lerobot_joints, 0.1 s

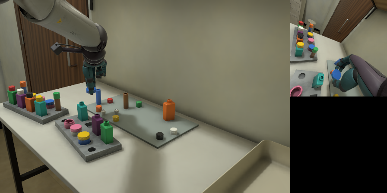R joints 46 31 62 101 8 31 -54, 547 125 126, 7 10 -99, 60 79 12, 28, tips 15 24 124, 24 67 125, 7 67 125, -10 43 56, -22 41 51. Torso joints 632. Base. Camera 32 -572 430, 70 61 -37, 66 -75 1
{"j1.pos": 46.3, "j2.pos": 31.4, "j3.pos": 62.2, "j4.pos": 101.5, "j5.pos": 8.4, "j6.pos": 31.0, "j7.pos": -54.5, "grip.pos": 29, "thumb_x.pos": 15.2, "thumb_y.pos": 24.1, "thumb_z.pos": 124.2, "index_x.pos": 24.1, "index_y.pos": 66.9, "index_z.pos": 125.3, "middle_x.pos": 6.7, "middle_y.pos": 66.8, "middle_z.pos": 124.9, "ring_x.pos": -10.0, "ring_y.pos": 42.6, "ring_z.pos": 56.0, "little_x.pos": -21.8, "little_y.pos": 41.3, "little_z.pos": 51.0, "t1.pos": 632.3, "forward.pos": 0.0, "left.pos": 0.0, "turn_left.pos": 0.0}

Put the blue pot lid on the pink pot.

{"j1.pos": 64.0, "j2.pos": 29.8, "j3.pos": 76.7, "j4.pos": 115.4, "j5.pos": 14.4, "j6.pos": 26.6, "j7.pos": -63.1, "grip.pos": 13, "thumb_x.pos": 16.3, "thumb_y.pos": 40.9, "thumb_z.pos": 120.1, "index_x.pos": 22.8, "index_y.pos": 58.6, "index_z.pos": 123.3, "middle_x.pos": 6.3, "middle_y.pos": 58.3, "middle_z.pos": 122.0, "ring_x.pos": -10.1, "ring_y.pos": 42.9, "ring_z.pos": 55.9, "little_x.pos": -21.1, "little_y.pos": 41.0, "little_z.pos": 51.0, "t1.pos": 632.2, "forward.pos": 0.0, "left.pos": 0.2, "turn_left.pos": 0.0}
